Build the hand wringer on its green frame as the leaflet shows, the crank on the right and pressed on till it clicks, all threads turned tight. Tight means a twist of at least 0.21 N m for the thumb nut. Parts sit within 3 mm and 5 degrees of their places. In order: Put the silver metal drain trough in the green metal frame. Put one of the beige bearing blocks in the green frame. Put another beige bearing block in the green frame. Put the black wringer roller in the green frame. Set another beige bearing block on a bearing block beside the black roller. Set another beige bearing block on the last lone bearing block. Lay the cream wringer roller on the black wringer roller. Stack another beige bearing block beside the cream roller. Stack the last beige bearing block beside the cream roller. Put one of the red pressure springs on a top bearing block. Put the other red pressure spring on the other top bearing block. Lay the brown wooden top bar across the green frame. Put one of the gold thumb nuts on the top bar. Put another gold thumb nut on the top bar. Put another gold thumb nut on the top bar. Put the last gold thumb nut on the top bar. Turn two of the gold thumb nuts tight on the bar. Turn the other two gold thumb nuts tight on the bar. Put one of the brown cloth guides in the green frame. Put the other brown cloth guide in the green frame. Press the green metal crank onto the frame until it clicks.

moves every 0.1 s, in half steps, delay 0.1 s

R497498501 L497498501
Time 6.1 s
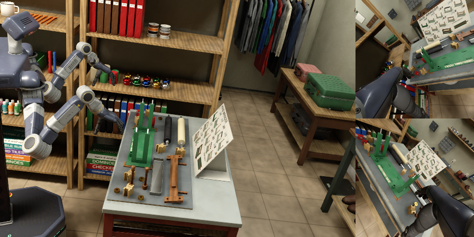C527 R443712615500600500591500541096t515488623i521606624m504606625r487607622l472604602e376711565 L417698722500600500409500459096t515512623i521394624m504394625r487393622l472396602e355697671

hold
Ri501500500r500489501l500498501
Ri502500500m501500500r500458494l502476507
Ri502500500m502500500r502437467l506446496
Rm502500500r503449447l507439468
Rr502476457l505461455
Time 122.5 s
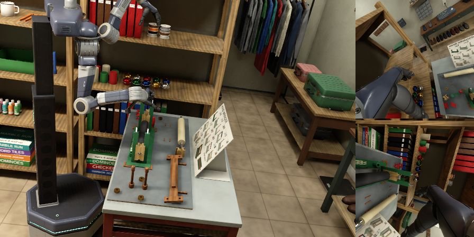C527 R493706689575555537455500589096t515488623i523606624m506606625r490540566l478539560e404707664 L471617770500600500408500461096t515512623i521394624m504394625r487393622l472396602e419627729

R497546501e499542502 L497548501e500548500
R497550501e498542504 L497550501e501550498
R497544501e499540502 L496544500e500544500
R497536501e502538496 L495536502e500538500
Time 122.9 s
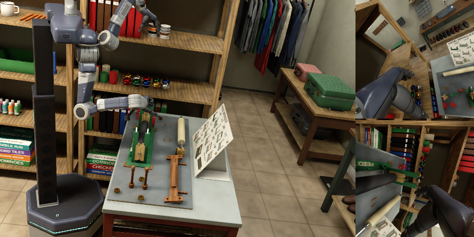C527 R493718689575555537455500589096t515488623i523606624m506606625r490540566l478539560e403716665 L471628770500600500408500461096t515512623i521394624m504394625r487393622l472396602e418638728

R497534501e502538496 L495536502e502536501
R497530501e503538495 L496532503e501534503
R497518501e504532491 L497520501e503522504
L497504501
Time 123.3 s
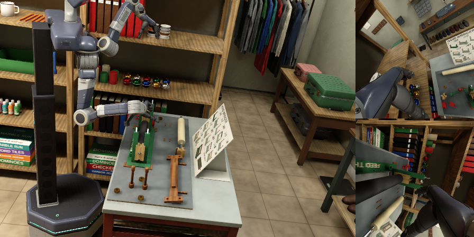C527 R494723689575555537455500589096t515488623i523606624m506606625r490540566l478539560e404724664 L472634770500600500408500461096t515512623i521394624m504394625r487393622l472396602e419645729

hold
hold
hold
hold
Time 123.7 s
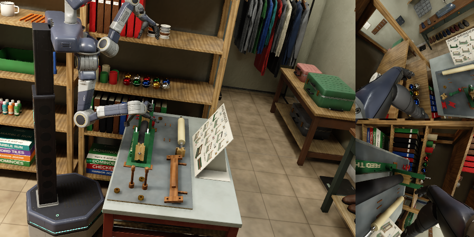C527 R493723689575555537455500589096t515488623i523606624m506606625r490540566l478539560e404725664 L471634770500600500408500461096t515512623i521394624m504394625r487393622l472396602e419644729

R504502509498510504500t500508501i500487501m500491500
R512506520496520509500t500511501i500483501m500488500
R520508528494528513500t500512501i500485501m500488500
R526510533492538516500t500512500m500488500
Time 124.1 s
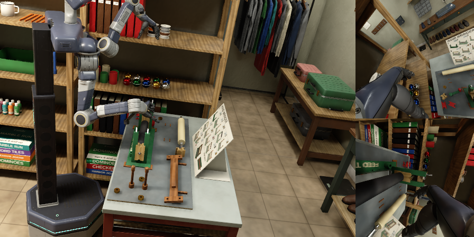C527 R497725692576560525468501595079t515499624i523590625m506595625r490540566l478539560e403725666 L472634770500600500408500461096t515512623i521394624m504394625r487393622l472396602e419644729

R532514539492546521500i500498500m500494500
R535514542494550521500i500495500r500500499l500500499
R538514544495552522500t500503500i500497500m500497500r500500499
R539514542499552524500t500505500
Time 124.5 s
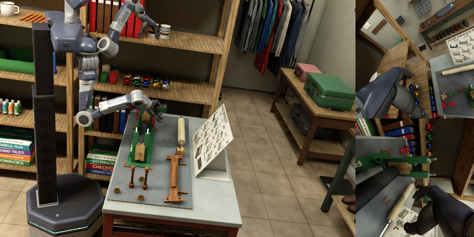C527 R505729700568574495504504600065t516507624i523585625m506588625r490540566l478539560e407725666 L471634770500600500408500461096t515512623i521394624m504394625r487393622l472396602e419645729

R542514541502552523500t500513499i500495500m500493499r500500498l501500498
R542516541504554522500t500502500i500498500m500499500r500500501l501500500
R542516541506554523500t499497500i501500500m500499500
R542514541507552521500l500500501
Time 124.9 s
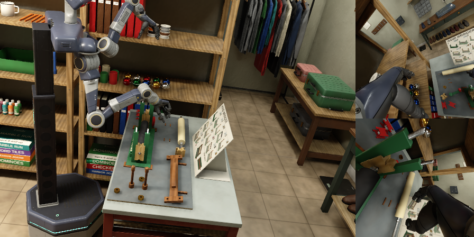C527 R515734709542586472546506588058t515511624i524583625m506584625r490540566l479539559e423721662 L472634770500600500408500461096t515512623i521394624m504394625r487393622l472396602e419645729

R542512541510552521500t500497500
R543514539512552520500
R544516538515552519500
R542516537516552517500
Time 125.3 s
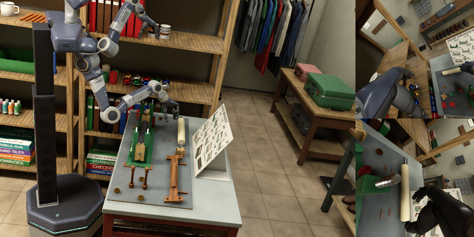C527 R523737716519593469573508568060t515509624i524584625m506584625r490540566l479539560e440714667 L472634770500600500408500461096t515512623i521394624m504394625r487393622l472396602e419645729

R543514535519552516500
R541514534520552514500
R539516533521552511500
R539516533522552509500e537468539
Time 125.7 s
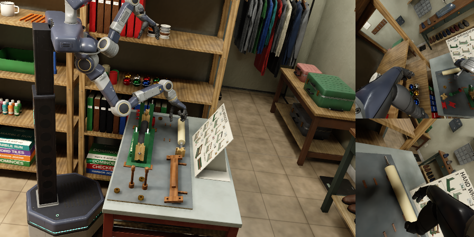C527 R533742725495598482595511530060t515509624i524584625m506584625r490540566l479539560e450708677 L472634770500600500408500461096t515512623i521394624m504394625r487393622l472396602e418645729

R536516531521548506500
R529516526518542505500
R521526520514532503500
R515536514512522499500
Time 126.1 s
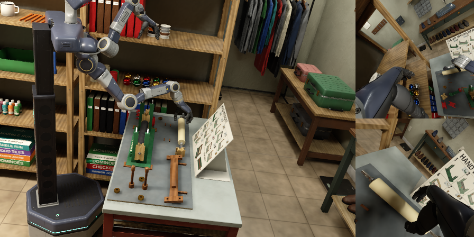C527 R539747731488599496599513505060t515509624i524584625m506584625r490540566l479539560e456702685 L472634770500600500408500461096t515512623i521394624m504394625r487393622l472396602e418645729

R506538510507512499500
R500534504503506499500
R499518502
hold
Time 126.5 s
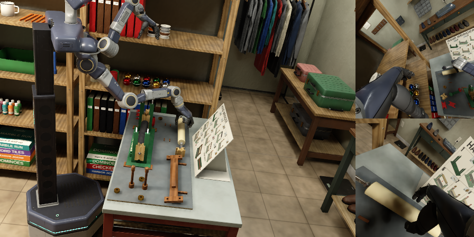C527 R540754732488599500599512499060t515509624i524584625m506584625r490540566l479539560e455702687 L471634770500600500408500461096t515512623i521394624m504394625r487393622l472396602e418645728

hold
R496498500
hold
hold
hold
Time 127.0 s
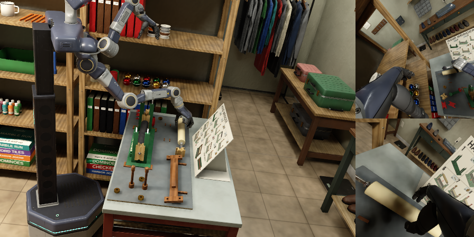C527 R540754732488599500599512499060t515509624i524584625m506584625r490540566l479539560e455702686 L471634770500600500408500461096t515512623i521394624m504394625r487393622l472396602e418645729

R496514498
R496530498
R496538500
R496540500
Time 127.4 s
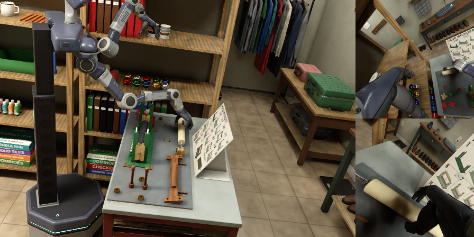C527 R540760732488599500599512499060t515509624i524584625m506584625r490540566l479539560e454703687 L471634770500600500408500461096t515512623i521394624m504394625r487393622l472396602e418645729

R497534501
R497524501500498500500t500505500i500496500m500496500
R497512501t500513500i500488500m500488500
Ri500488500m500488500
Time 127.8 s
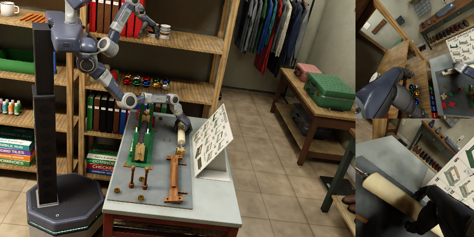C527 R540766732488599500599512500045t515517624i524577625m506577625r490540566l479539560e454703688 L472634770500600500408500461096t515512623i521394624m504394625r487393622l472396602e418645729

Rt500511500i500488500m500488500
Ri500496500m500499500
Rt501515496i498492498m500493497r500500498l500500499
Rt503533489i497484495m499485494r500500497l500500497
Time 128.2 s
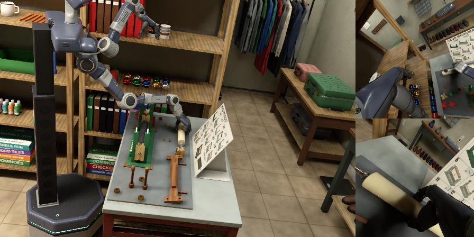C527 R540766732488599500599512500037t515521624i524573625m506573625r490540565l479539559e454703688 L472634770500600500408500461096t515512623i521394624m504394625r487393622l472396602e418645729

Rt505545480i497476492m499477491l501500497
R497492501t505543481r500500497
R498474499t505544480i498474492m499475490r500500497l501501497
R498450499i497474492
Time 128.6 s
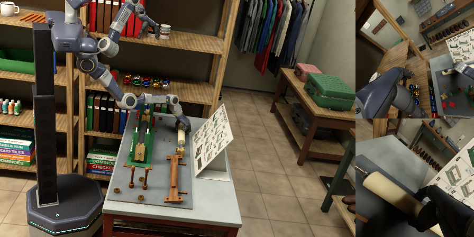C527 R540766731487599500599513500034t515523624i524572625m506573625r490540562l479539556e454704688 L472634770500600500408500461096t515512623i521394624m504394625r487393622l472396602e418645728

R499430502r500500497
R498418504r500500497l500500498
R498406504
R497396501e521478493
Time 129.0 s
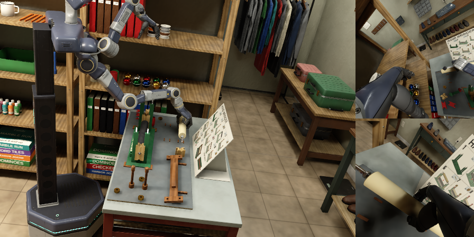C527 R540749731488599500599512500034t515523624i523572625m505572625r491540559l479540553e455703686 L472634770500600500408500461096t515512623i521394624m504394625r487393622l472396602e418644728

R497384501r499501498l500501498e528470494
R497376501e530464502
R497372501e533456505
R497374501r500502499l500501499
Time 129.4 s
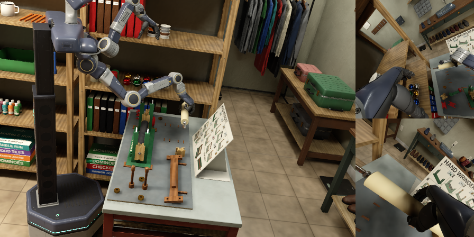C527 R540725731488599500599512500034t515523624i523572625m505572625r490541557l478541551e461696685 L472634770500600500408500461096t515512623i521394624m504394625r487393622l472396602e418645729

R496388503
R496406503
R497430501
R497450501
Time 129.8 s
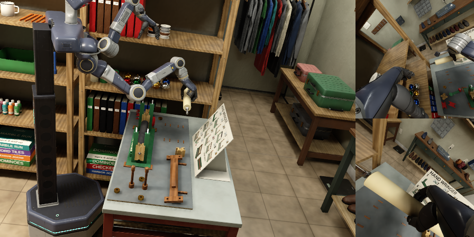C527 R540705731488599500599512500034t515523624i523572625m505572625r490542556l478542551e466687687 L472634770500600500408500461096t515512623i521394624m504394625r487393622l472396602e418645729

R496474500
hold
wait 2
B500500499
B496501491
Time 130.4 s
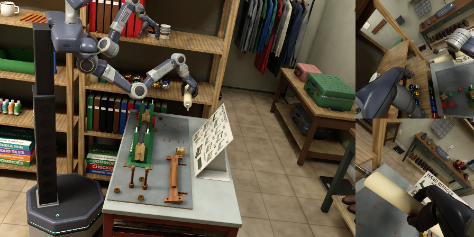C527 R540703731488599500599512500034t515523624i523572625m505572625r490542556l478542551e467686687 L472634770500600500408500461096t515512623i521394624m504394625r487393622l472396602e418645728

B489502477
B482504461
R489486495t504544479r500501500 B477505448
B473506439
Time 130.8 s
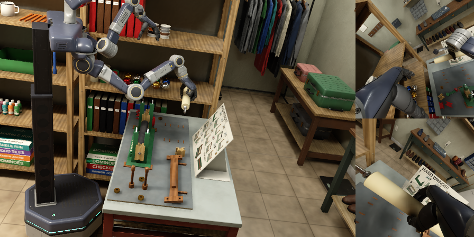C527 R534703710487599501599513489034t515523624i523572625m505572625r490543556l478542551e455686674 L470634756499600500404499472096t515512623i521394624m504394625r487393622l472396602e412645721

B471507434
B471507434
B473507438
B477506446
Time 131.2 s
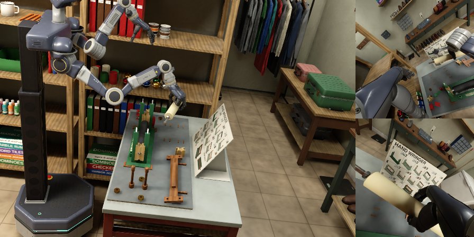C527 R517702678488599504595512472034t514523624i523572625m505572625r490543556l478542551e432686655 L462634734500600500401500489096t515512623i521394624m504394625r487393622l472396602e398645709

B482504458
B488502473
hold
hold
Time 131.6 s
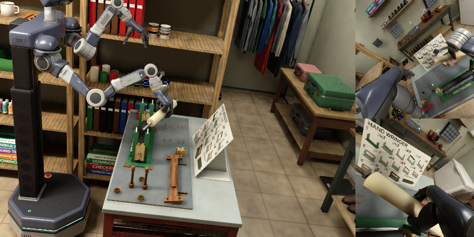C527 R504702660489599505591512461034t514523624i523572625m505572625r490543556l478542551e420686648 L456634722500600500400500500096t515512623i521394624m504394625r487393622l472396602e392645705

hold
hold
hold
hold
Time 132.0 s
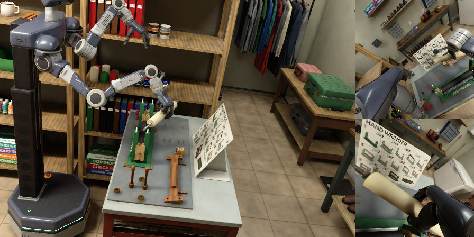C527 R506703660488599505591513461034t514523624i523572625m505572625r490543556l478542551e421686648 L458634723499600500400499500096t515512623i521394624m504394625r487393622l472396602e392645705

hold
hold
hold
hold
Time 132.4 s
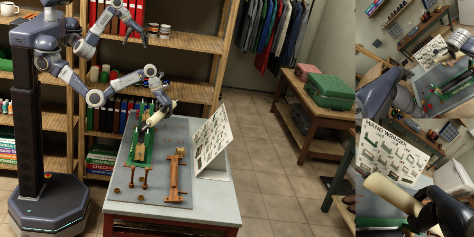C527 R505703660488599505591512461034t514523624i523572625m505572625r490543556l478542551e420686648 L457634722500600500400500500096t515512623i521394624m504394625r487393622l472396602e392645705

R482498518500492500500
R463502533500484500500t504544480
R448508550498478499500
R439512563498472499500
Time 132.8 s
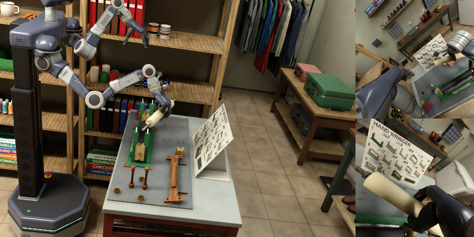C527 R500704665488599504594512469034t514523624i523572625m505572625r490543556l478542551e417692649 L457634722500600500400500500096t515512623i521394624m504394625r487393622l472396602e392645705

R433518571500466500500
R431518571500466500500
R443518556500472500500
R460520540502480501500
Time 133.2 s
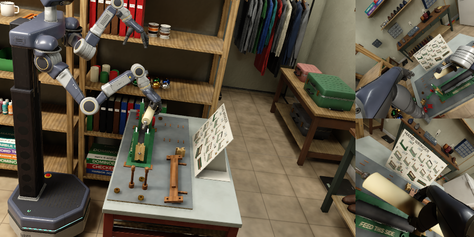C527 R485710681488599500599512495034t513523624i523572625m505572625r490543556l478542551e410702650 L457634723500600500400500500096t515512623i521394624m504394625r487393622l472396602e392645705

R478522522502490501500t505543481
R490522511500496500500
R498510504
R499498502
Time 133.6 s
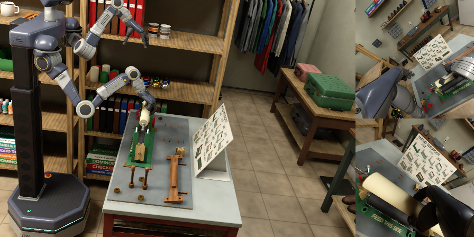C527 R482716683488599500599512500034t513523624i523572625m505572625r490543556l478542551e406705651 L457634722500600500400500500096t515512623i521394624m504394625r487393622l472396602e392645705

hold
hold
hold
hold
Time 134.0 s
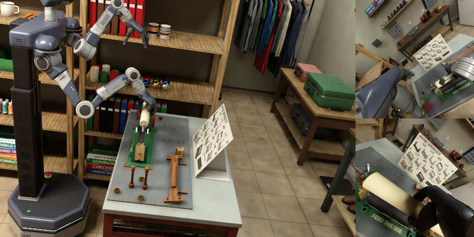C527 R482716683488599500599512500034t513523624i523572625m505572625r490543556l478542551e406705651 L457634723500600500400500500096t515512623i521394624m504394625r487393622l472396602e392645705

hold
R496512503
R496530503
R495542502
